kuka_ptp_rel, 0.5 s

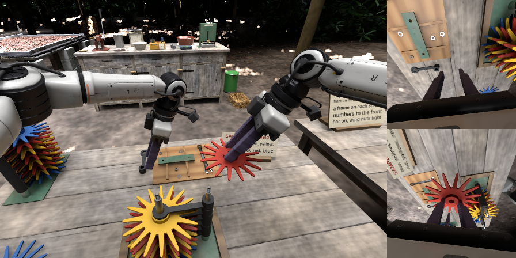R joints 106 9 -104 61 -47 69 125, 536 69 213, -9 49 -87, -99 -17 0, 38. L joints 102 35 -110 75 -84 99 -23, 510 320 121, -19 29 -94, -86 -51 1, 46. Torso joints 321. Base. Camera 153 31 530, 78 29 -55, 35 -94 0

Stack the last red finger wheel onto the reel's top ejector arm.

R: PTP_REL {A1 8.24, A2 -3.56, A3 2.55, A4 13.04, A5 2.98, A6 -2.82, A7 8.69}
R: GRIP(29.7)
L: PTP_REL {A1 -7.31, A2 -7.29, A3 -4.55, A4 -21.54, A5 -5.08, A6 -0.89, A7 -13.58}
SET_torso({t1 1.2})
